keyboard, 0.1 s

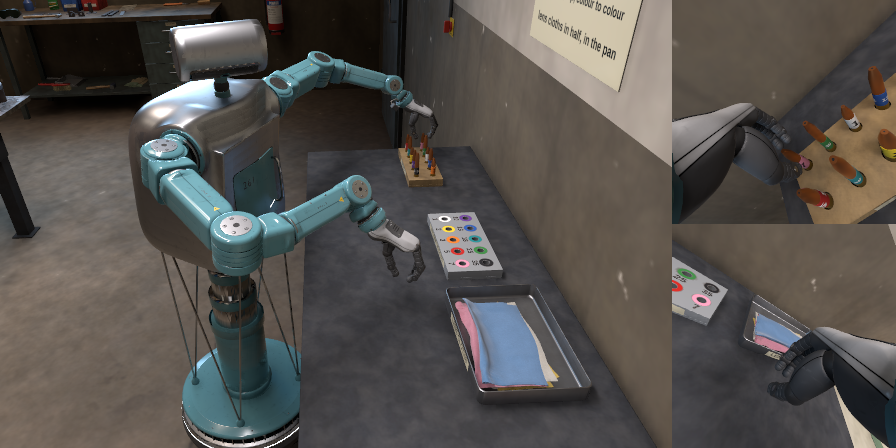R 133 724 959, 7 100 -3, 92 -7 -39, 20, tips 15 29 124, 21 64 125, 4 64 125. L 301 755 1836, 8 100 0, -100 8 -2, 34, tips 15 -23 124, 21 -71 126, 4 -71 125. Base. Camera 846, -1 52 85, 100 3 0

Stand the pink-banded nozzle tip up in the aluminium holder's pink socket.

L> f5
